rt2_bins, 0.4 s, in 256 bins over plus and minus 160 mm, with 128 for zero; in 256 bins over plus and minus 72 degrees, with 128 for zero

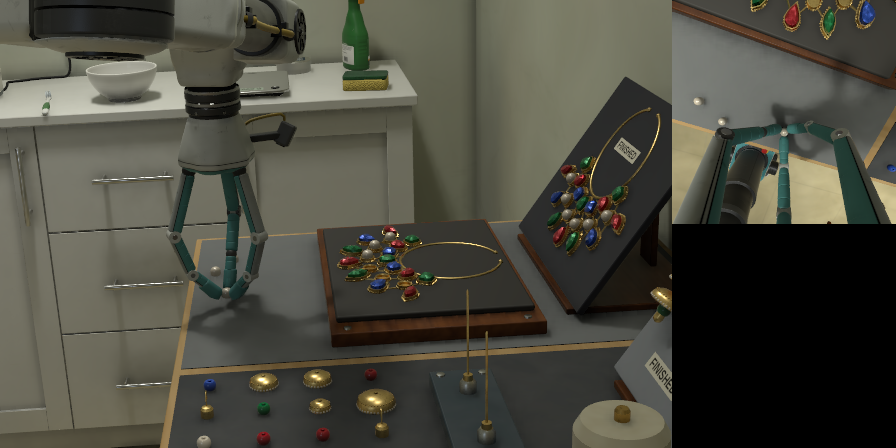R 414 -43 22, 0 0 -100, -14 -99 0, 10, tips 0 -11 199, 10 6 199, -10 6 199. Base. Camera 569 -1212 489, -2 95 -32, 100 1 -4

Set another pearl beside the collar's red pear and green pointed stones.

0 182 138 154 128 128 128 244 128 128 128 128 128 128 128 128 128 128 128 128
